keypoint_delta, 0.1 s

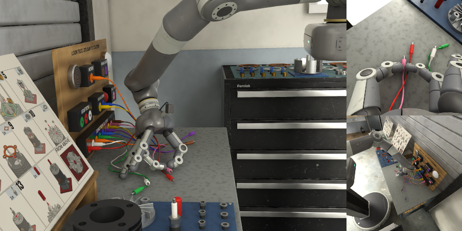R -29 400 1003, 26 78 -57, -84 -12 -53, 2, tips 0 -15 159, 30 117 164, 0 11 161, -30 119 162. Base. Camera 411, -1 24 97, 100 3 0

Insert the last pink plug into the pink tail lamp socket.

R500492500496500497504501502t500525481i500493505m500463469r500492506 B500500500
